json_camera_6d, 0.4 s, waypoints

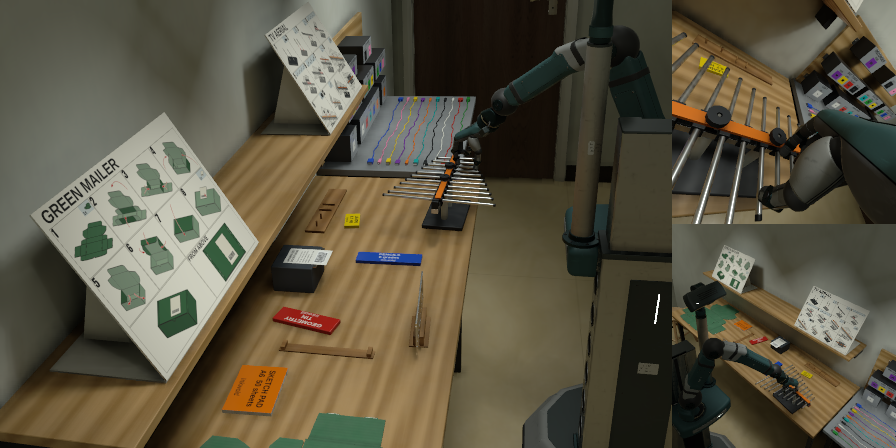R 385 -178 2209, 6 89 46, -71 -29 65, 30, tips 15 15 124, 16 76 125, 7 43 74. Base. Camera 1025, -7 -89 -45
{"arm": {"position": [0.385, -0.178, 2.209], "rotation": [-0.703, 0.361, -0.612, -0.708, -0.285, 0.646], "gripper": 0.030, "thumb": [0.015, 0.015, 0.124], "index": [0.016, 0.076, 0.125], "middle": [0.007, 0.043, 0.074]}, "base": [0.000, 0.000, 0.000]}

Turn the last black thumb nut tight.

{"arm": {"position": [0.356, -0.185, 2.229], "rotation": [-0.696, 0.366, -0.618, -0.715, -0.276, 0.642], "gripper": 0.031, "thumb": [0.015, 0.015, 0.124], "index": [0.015, 0.078, 0.125], "middle": [0.007, 0.043, 0.074]}, "base": [0.000, 0.000, 0.000]}
